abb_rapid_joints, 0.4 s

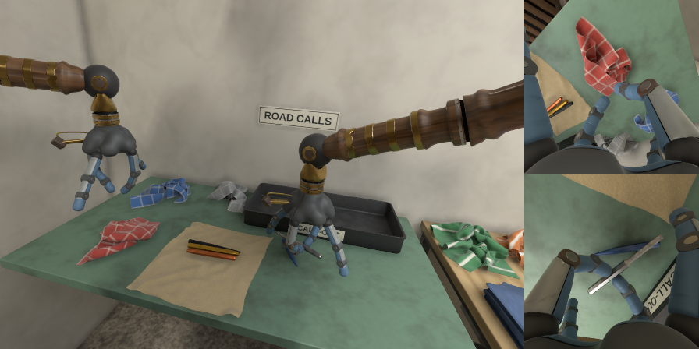R joints 45 72 -120 105 63 -68 97, 569 -174 39, 0 0 -100, 89 -46 0, 9, tips 0 -14 163, 121 0 174, 0 15 162, -121 0 175. L joints 78 71 -109 122 64 -84 -31, 509 359 158, 0 0 -100, -18 98 0, 18, tips 0 19 179, 146 0 158, 0 -19 179, -143 0 160. Torso joints 479. Base. Camera -42 -196 485, 90 22 -36, 26 -96 6
T_ROB_R: MoveAbsJ [45.1,72.1,-120.0,104.5,62.9,-67.5,97.2], vmax, fine, tool0;
T_ROB_R: g_MoveTo 9.4;
T_ROB_R: Set_thumb [0.0,-13.9,162.6];
T_ROB_R: Set_index [120.8,-0.2,174.1];
T_ROB_R: Set_middle [-0.4,15.1,162.4];
T_ROB_R: Set_ring [-120.9,0.1,174.8];
T_ROB_L: MoveAbsJ [77.9,71.2,-109.2,122.1,64.1,-84.4,-31.1], vmax, fine, tool0;
T_ROB_L: g_MoveTo 17.7;
T_ROB_L: Set_thumb [0.0,18.7,178.9];
T_ROB_L: Set_index [145.8,-0.1,157.6];
T_ROB_L: Set_middle [-0.1,-18.5,178.5];
T_ROB_L: Set_ring [-143.3,0.1,160.0];
Set_torso [478.9];
Set_base [0.0,0.0,0.0];

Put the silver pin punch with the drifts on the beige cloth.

T_ROB_R: MoveAbsJ [39.8,71.6,-119.5,106.1,62.3,-69.0,96.7], vmax, fine, tool0;
T_ROB_R: g_MoveTo 0.0;
T_ROB_R: Set_thumb [0.0,-11.0,160.6];
T_ROB_R: Set_index [120.9,-0.2,174.1];
T_ROB_R: Set_middle [-0.4,11.2,159.9];
T_ROB_R: Set_ring [-121.5,0.1,174.6];
T_ROB_L: g_MoveTo 17.9;
T_ROB_L: Set_thumb [0.0,17.8,178.0];
T_ROB_L: Set_index [145.5,-0.2,157.8];
T_ROB_L: Set_middle [0.0,-18.9,178.7];
T_ROB_L: Set_ring [-146.5,0.1,156.9];
Set_base [0.0,0.1,0.0];
